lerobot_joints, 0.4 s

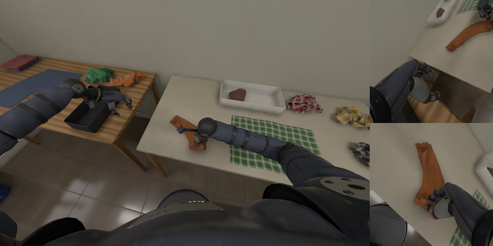R joints 33 36 -62 119 30 -95 72, 394 -117 859, -34 5 -94, 93 -12 -35, 0, tips 18 43 123, 23 59 126, 5 56 126, -13 50 122, -28 52 109. L joints 67 55 -74 87 95 -53 -30, 586 249 975, 0 0 -100, -59 81 0, 50, tips 15 -14 125, 21 -79 125, 4 -79 125, -13 -80 122, -27 -82 109. Torso joints 767. Base. Head -8 55. Camera 122 -10 1468, 57 -8 -82, -14 -99 0
{"right_j1.pos": 32.7, "right_j2.pos": 36.2, "right_j3.pos": -61.7, "right_j4.pos": 118.9, "right_j5.pos": 30.0, "right_j6.pos": -94.8, "right_j7.pos": 72.3, "right_grip.pos": 0, "right_thumb_x.pos": 18.4, "right_thumb_y.pos": 43.3, "right_thumb_z.pos": 122.6, "right_index_x.pos": 22.9, "right_index_y.pos": 58.8, "right_index_z.pos": 126.0, "right_middle_x.pos": 4.5, "right_middle_y.pos": 56.2, "right_middle_z.pos": 125.5, "right_ring_x.pos": -12.8, "right_ring_y.pos": 50.3, "right_ring_z.pos": 122.0, "right_little_x.pos": -28.1, "right_little_y.pos": 52.5, "right_little_z.pos": 109.3, "left_j1.pos": 67.3, "left_j2.pos": 54.9, "left_j3.pos": -73.9, "left_j4.pos": 87.0, "left_j5.pos": 95.1, "left_j6.pos": -53.4, "left_j7.pos": -29.8, "left_grip.pos": 52, "left_thumb_x.pos": 15.2, "left_thumb_y.pos": -14.4, "left_thumb_z.pos": 124.6, "left_index_x.pos": 21.1, "left_index_y.pos": -79.4, "left_index_z.pos": 125.2, "left_middle_x.pos": 4.4, "left_middle_y.pos": -79.4, "left_middle_z.pos": 125.3, "left_ring_x.pos": -12.8, "left_ring_y.pos": -79.6, "left_ring_z.pos": 121.8, "left_little_x.pos": -27.0, "left_little_y.pos": -82.2, "left_little_z.pos": 109.1, "t1.pos": 767.0, "forward.pos": 0.0, "left.pos": 0.0, "turn_left.pos": 0.0, "pan.pos": -7.9, "tilt.pos": 55.0}

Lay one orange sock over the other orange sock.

{"right_j1.pos": 36.5, "right_j2.pos": 32.9, "right_j3.pos": -57.8, "right_j4.pos": 107.7, "right_j5.pos": 44.6, "right_j6.pos": -97.6, "right_j7.pos": 64.9, "right_grip.pos": 0, "right_thumb_x.pos": 20.0, "right_thumb_y.pos": 75.6, "right_thumb_z.pos": 103.8, "right_index_x.pos": 19.7, "right_index_y.pos": 36.0, "right_index_z.pos": 115.6, "right_middle_x.pos": 4.9, "right_middle_y.pos": 44.5, "right_middle_z.pos": 119.6, "right_ring_x.pos": -12.8, "right_ring_y.pos": 51.0, "right_ring_z.pos": 122.0, "right_little_x.pos": -28.0, "right_little_y.pos": 52.4, "right_little_z.pos": 109.3, "left_j1.pos": 67.3, "left_j2.pos": 54.9, "left_j3.pos": -73.9, "left_j4.pos": 87.0, "left_j5.pos": 95.1, "left_j6.pos": -53.4, "left_j7.pos": -29.8, "left_grip.pos": 52, "left_thumb_x.pos": 15.2, "left_thumb_y.pos": -14.3, "left_thumb_z.pos": 124.6, "left_index_x.pos": 21.3, "left_index_y.pos": -79.7, "left_index_z.pos": 125.2, "left_middle_x.pos": 4.5, "left_middle_y.pos": -79.5, "left_middle_z.pos": 125.3, "left_ring_x.pos": -12.7, "left_ring_y.pos": -79.8, "left_ring_z.pos": 121.8, "left_little_x.pos": -27.0, "left_little_y.pos": -82.3, "left_little_z.pos": 109.1, "t1.pos": 767.0, "forward.pos": 0.0, "left.pos": 0.0, "turn_left.pos": 0.0, "pan.pos": -7.9, "tilt.pos": 55.0}
